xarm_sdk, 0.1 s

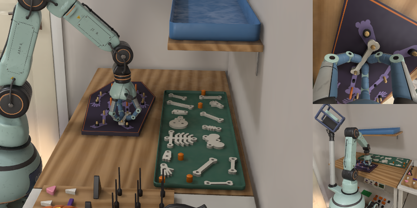R 362 60 16, 1 -1 -100, -99 15 -1, 14, tips 0 -17 132, 13 7 132, -12 8 132. Base. Camera 565 -1535 745, -5 92 -38, 100 5 1
arm.set_servo_cartesian([361.7, 59.7, 16.2, -179.6, -0.5, -98.8])
arm.set_gripper_position(87)
arm.move_thumb(0.0, -17.1, 132.2)
arm.move_index(12.6, 7.1, 132.2)
arm.move_middle(-12.0, 7.5, 132.1)
base.move(0.0, 0.0, 0.0)

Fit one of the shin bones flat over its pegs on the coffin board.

arm.set_servo_cartesian([361.9, 59.7, 16.4, -179.6, -0.5, -98.8])
arm.set_gripper_position(81)
arm.move_index(13.1, 7.1, 132.2)
arm.move_middle(-11.9, 6.7, 131.5)
base.move(-0.1, 0.2, 0.0)
